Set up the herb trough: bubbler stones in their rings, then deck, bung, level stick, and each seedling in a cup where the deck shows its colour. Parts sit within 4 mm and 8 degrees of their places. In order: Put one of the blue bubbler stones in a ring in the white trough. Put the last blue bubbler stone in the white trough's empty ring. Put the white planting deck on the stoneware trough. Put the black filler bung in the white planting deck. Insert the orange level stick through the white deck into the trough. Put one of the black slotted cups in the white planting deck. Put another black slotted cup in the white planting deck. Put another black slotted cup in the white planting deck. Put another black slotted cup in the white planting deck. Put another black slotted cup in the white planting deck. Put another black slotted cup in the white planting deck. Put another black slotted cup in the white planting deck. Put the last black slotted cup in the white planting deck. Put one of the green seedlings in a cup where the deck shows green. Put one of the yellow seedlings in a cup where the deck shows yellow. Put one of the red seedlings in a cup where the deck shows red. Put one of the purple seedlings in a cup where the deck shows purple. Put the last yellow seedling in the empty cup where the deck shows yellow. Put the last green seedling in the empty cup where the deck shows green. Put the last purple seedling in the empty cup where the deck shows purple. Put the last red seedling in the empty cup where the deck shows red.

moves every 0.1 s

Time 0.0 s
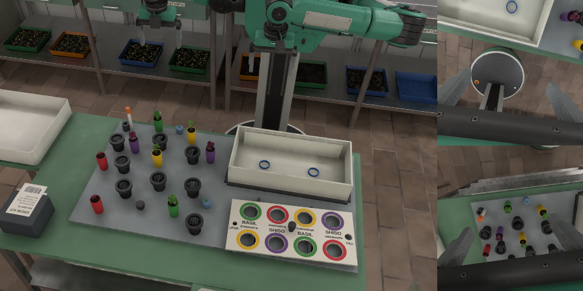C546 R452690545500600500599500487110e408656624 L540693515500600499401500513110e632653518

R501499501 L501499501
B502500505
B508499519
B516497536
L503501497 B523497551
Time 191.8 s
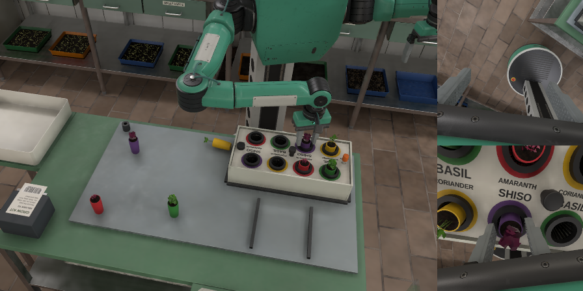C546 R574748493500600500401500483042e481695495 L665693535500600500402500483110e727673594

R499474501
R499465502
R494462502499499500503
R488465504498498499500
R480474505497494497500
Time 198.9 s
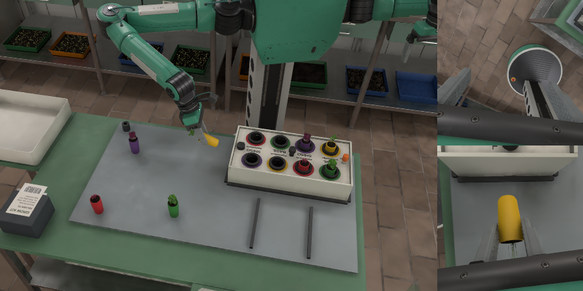C546 R488752497533593482496482402032e408685575 L664693535500600500402500483110e727673594

R490500493497491516500
R490499492497491517500
R490499492497492516500
R490499492496492516500
R489499493496492516500e504502483
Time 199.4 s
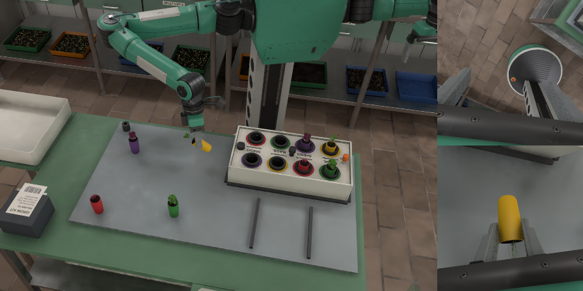C546 R483752492506598479518478404032e410688565 L664693535500600500402500483110e727673594

R490499493497491516500e504501482
R490498492497491516500e505501481
R490498491497492516500
R490497491496492516500
R490498492496492516500
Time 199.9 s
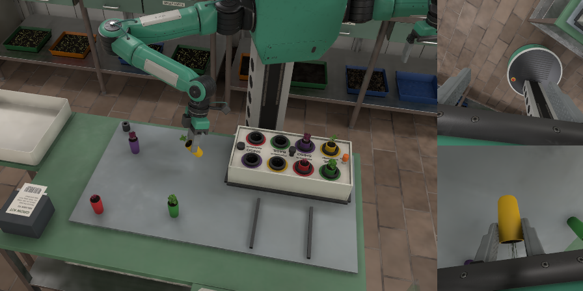C546 R477751487481594472540481410032e413689557 L664693535500600500402500483110e727673594

R490498493497492516500
R490497492497491516500
R491497491497491516500
R491497491496492516500
R491500492496492516500
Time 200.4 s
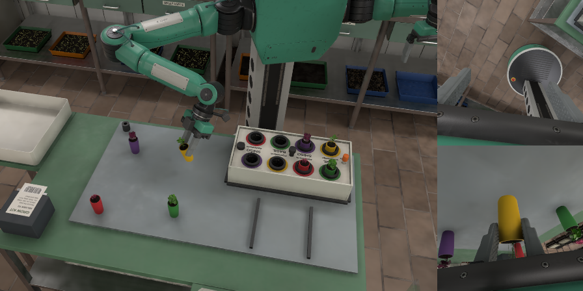C546 R472750482459582461558491419032e416691550 L664693535500600500402500483110e727673594

R492503493497492516500
R493511494498494512500
R496517495498496507500
R498516498499498504500
R499513501
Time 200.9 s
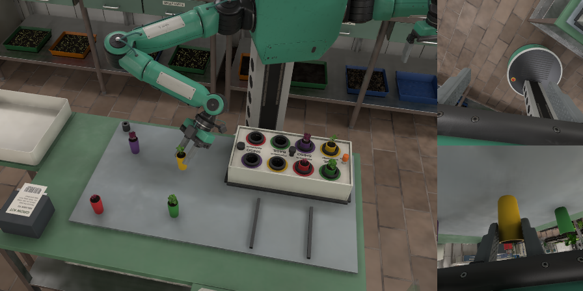C546 R469756478448572454567500426032e418694546 L664693535500600500402500483110e727673594

R500506501
R500501501
hold
hold
R500501501499500501500
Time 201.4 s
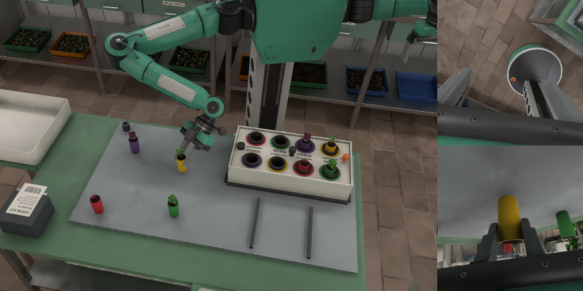C546 R469759478448571453567500426032e418695546 L664693535500600500402500483110e727673594

R499503501499500502500
R500505501
R500505501
R500503501
R500502501
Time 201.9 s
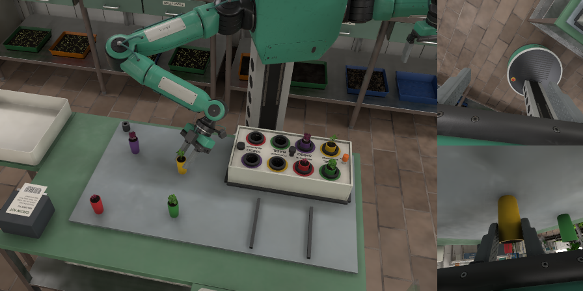C546 R468762478447570453567501426032e419696545 L664693535500600500402500483110e727673594

hold
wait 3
R500500501500500500515
hold
hold
hold
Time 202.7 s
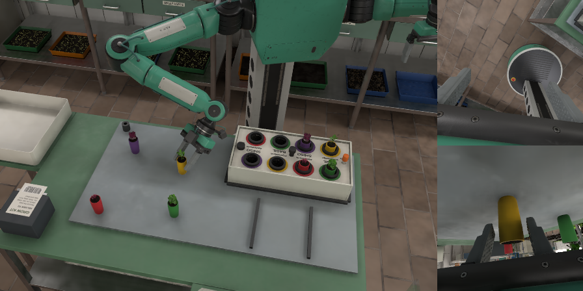C546 R468762478446570453567501426047e419696545 L664693535500600500402500483110e727673594

R502495503
R507488507
R511483510501500498500
R512481511504500495500
R510482511508500491500
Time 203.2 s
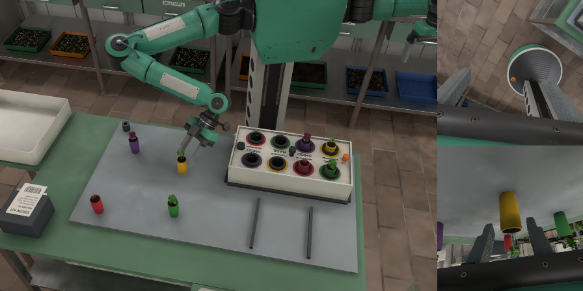C546 R473756482449573455567501426047e418695545 L664693535500600500402500483110e727673594

R507485508511500489500
R505487505511500487500
R504488504512500486500
R503488504512500486500
R503488504511500487500
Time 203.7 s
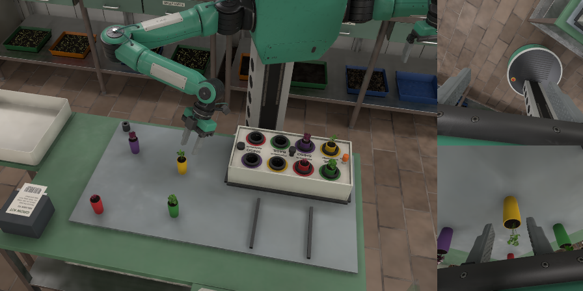C546 R476749485470592473567501426047e415690551 L664693535500600500402500483110e727673594

R503488504511500487500
R503488503512500486500
R501489501512500486500
R498491499512500486500
R492494494509500489500
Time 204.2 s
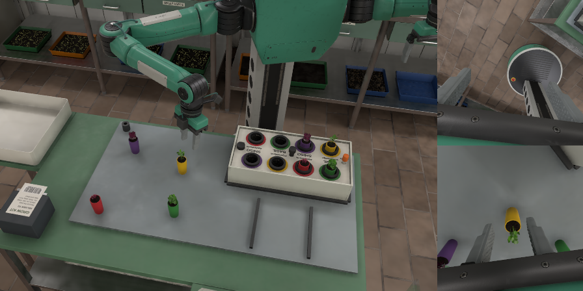C546 R476743485495600495567500426047e414688554 L664693535500600500402500483110e727673594

R486497489505500494500
R485500488
R488502490
R493501494
R497500498
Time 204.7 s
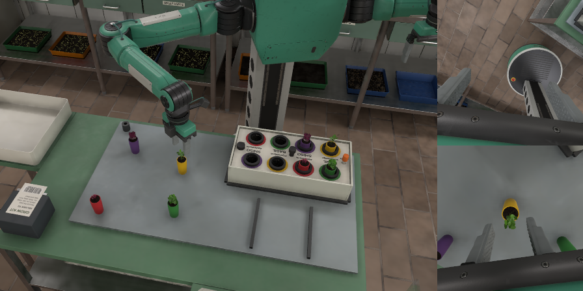C546 R470743479500600500567500426047e414688554 L664693535500600500402500483110e727673594

hold
hold
R500500501
R500502501
R500508501
R500514501
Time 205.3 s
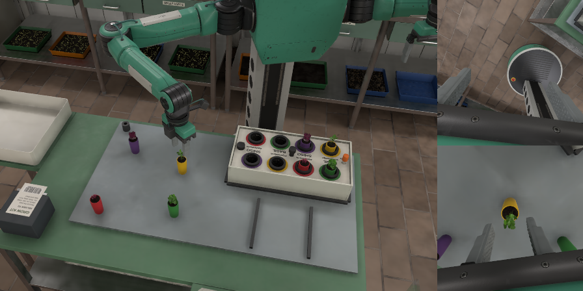C546 R469745479500600500567500426047e414688554 L664693535500600500402500483110e727673594

R500518501e500500498
R500519501
R500518501
R500518501
R501515501
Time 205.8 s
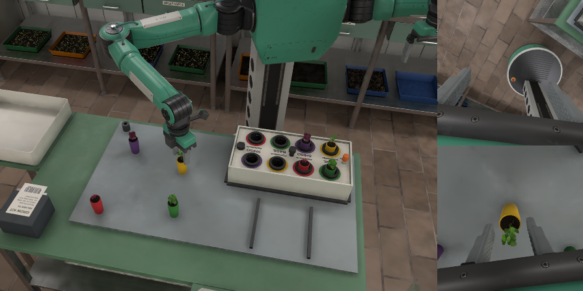C546 R469756479500600500567500426047e414689553 L664693535500600500402500483110e727673594

R500511501
R500506501
hold
R500500501
R500500501500500500483
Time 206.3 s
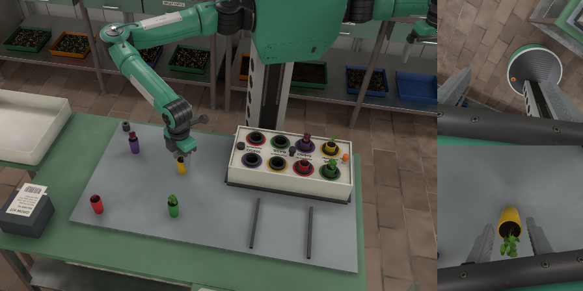C546 R469760479500600500567500426047e414690553 L664693535500600500402500483110e727673594

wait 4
R500499501500500500497
hold
hold
R501489501
R504479501
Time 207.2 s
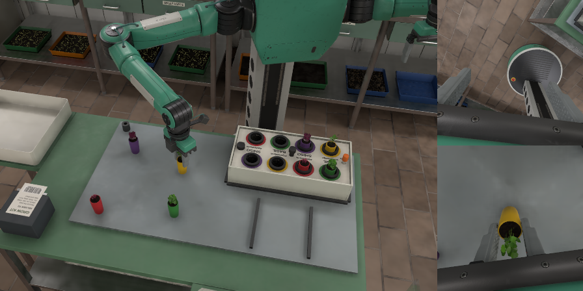C546 R469758479500600500567500426032e414690553 L664693535500600500402500483110e727673594

R514471501
R524467499500498500500
R534467498500497500500
R542470497500496500500e515495469
R547474497500495500500
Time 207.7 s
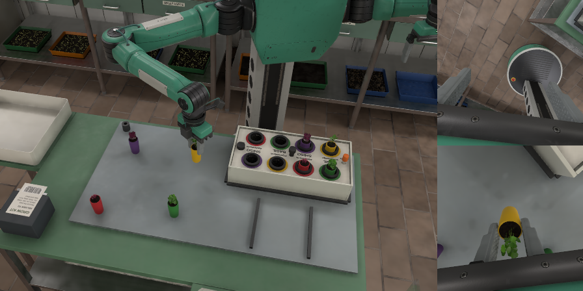C546 R484742478500600500570500429032e419688544 L664693535500600500402500483110e727673594

R547477497500495501500
R548481497500495500500
R549484497500494500500
R550487497500493500500
R552490497500493500500e533495463
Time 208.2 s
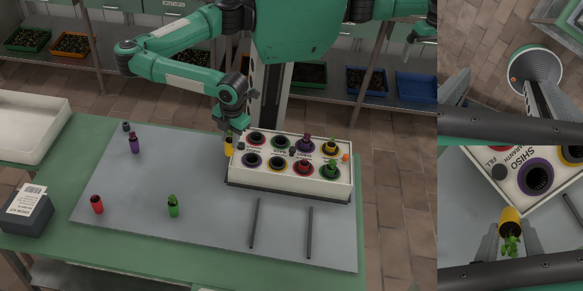C546 R512732475499600500578500437032e433687524 L664693535500600500402500483110e727673594

R552493496500494500500e536495464
R552496496500494500500e538498467
R549500497500495499500e537501471
R546502497499496499500e537501474
R537504498499497500500
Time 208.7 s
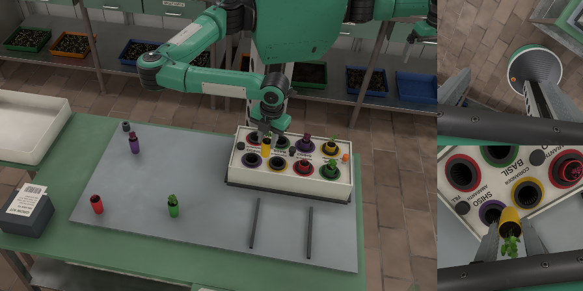C546 R540731473500600500584500445032e454686506 L665693535500600500402500483110e727673594

R528506499500498500500
R516508500
R506509500
R500506500
hold
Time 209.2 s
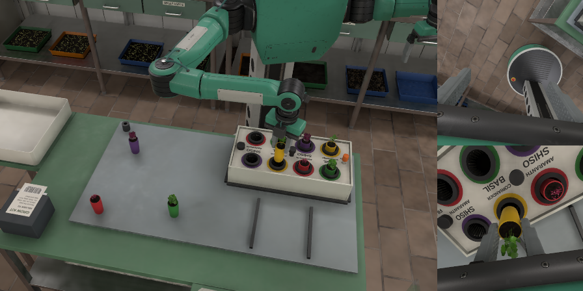C546 R549735472499600500585501447032e461687502 L665693535500600500402500483110e727673594

hold
hold
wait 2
R498499501
hold
hold
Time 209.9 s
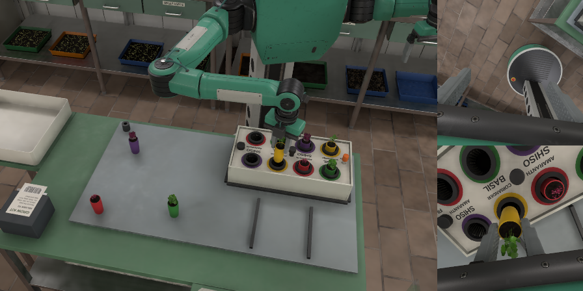C546 R548735472500600500585500447032e461687502 L665693535500600500402500483110e727673594

hold
R499503500
R498507500
R498512500
R499516500
R499520500
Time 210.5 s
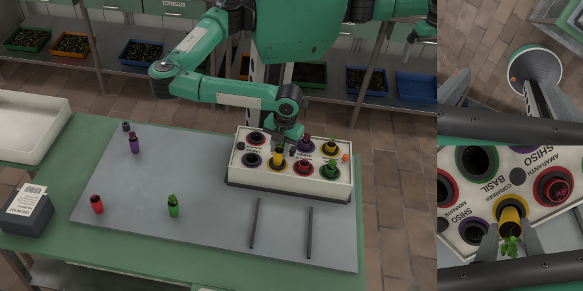C546 R548741472500600500585500447032e461690503 L665693535500600500402500483110e727673594

R499521501
R499518501
R500513501
R500508501
R499504501
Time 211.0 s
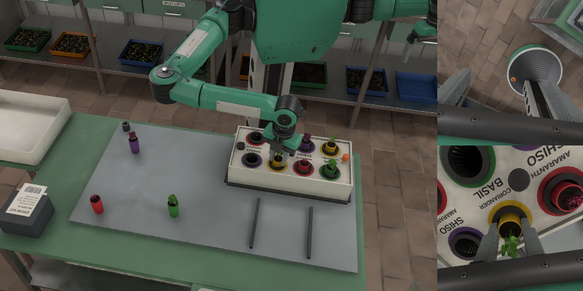C546 R548750472500600500585500447032e461694503 L665693535500600500402500483110e727673594

hold
hold
R499500501500500500510
hold
R499498501
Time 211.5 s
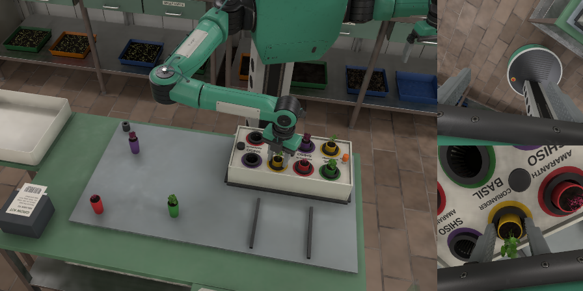C546 R548750472500600500585500447042e460695503 L665693535500600500402500483110e727673594

R499489501
R499478501
R498465501
R496456500
R490455497
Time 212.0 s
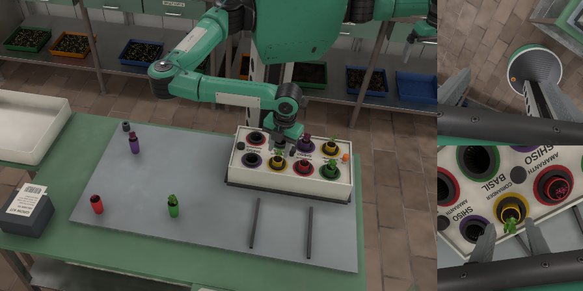C546 R547736472500600500585500447042e460688503 L665693535500600500402500483110e727673594

R483459494e493480504
R474468490e487482508
R467478487500499500504
R459492484
R453501480
